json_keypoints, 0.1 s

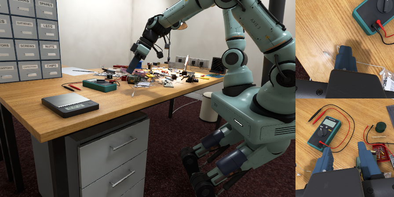R 418 -273 954, 80 -1 -60, -1 -100 1, 46. L 451 -95 852, 47 4 -88, 7 -100 -1, 0. Camera 443 717 985, -10 -95 -31, -99 8 7
{"right": {"points": [322.3, -271.4, 1026.0, 418.7, -239.7, 953.8, 418.0, -306.1, 954.3]}, "left": {"points": [394.8, -99.5, 958.1, 451.8, -104.6, 852.1, 450.4, -84.7, 852.3]}}

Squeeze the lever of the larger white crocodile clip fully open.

{"right": {"points": [322.7, -245.2, 1018.9, 422.4, -215.6, 951.4, 421.7, -277.9, 951.8]}, "left": {"points": [401.2, -91.7, 980.3, 461.2, -95.7, 876.0, 459.3, -75.8, 876.1]}}
